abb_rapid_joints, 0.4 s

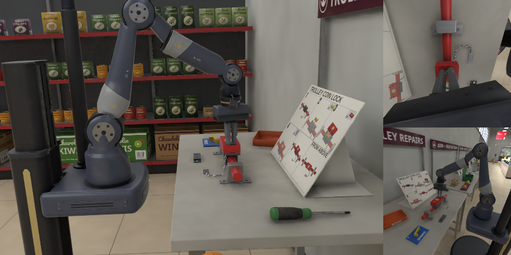R joints -7 25 94 1 60 -98, 465 54 109, 0 1 -100, -97 -26 -1, 9. Torso joints 466. Base. Camera 317 -1100 432, 1 97 -23, 100 -2 -4
MoveAbsJ [-7.2,25.2,94.1,0.7,60.4,-98.2], vmax, fine, tool0;
g_MoveTo 9.3;
Set_torso [466.4];
Set_base [0.0,0.0,0.0];

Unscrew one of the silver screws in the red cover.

MoveAbsJ [-7.2,25.2,94.2,0.3,60.4,-139.7], vmax, fine, tool0;
g_MoveTo 0.0;
Set_base [0.0,0.1,0.0];
